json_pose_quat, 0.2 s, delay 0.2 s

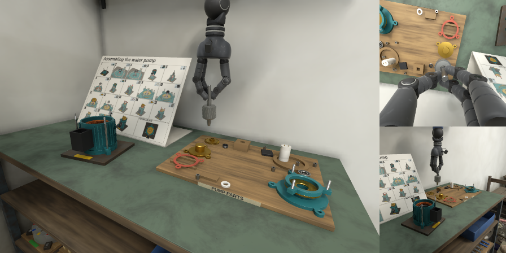R 798 -426 216, 0 -1 -100, 16 99 -1, 0, tips 0 -10 175, 15 14 179, -15 2 174. Base. Camera 141 -498 303, 93 20 -30, 22 -97 4
{"arm": {"position": [0.798, -0.426, 0.216], "rotation": [0.002, 0.082, 0.997, -0.003], "gripper": 0.000, "thumb": [0.000, -0.010, 0.175], "index": [0.015, 0.014, 0.179], "middle": [-0.015, 0.002, 0.174]}, "base": [0.000, 0.000, 0.000]}

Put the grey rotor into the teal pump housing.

{"arm": {"position": [0.762, -0.312, 0.240], "rotation": [-0.005, 0.078, 0.997, -0.002], "thumb": [0.000, 0.005, 0.169], "index": [0.015, -0.005, 0.171], "middle": [-0.015, -0.002, 0.172]}}
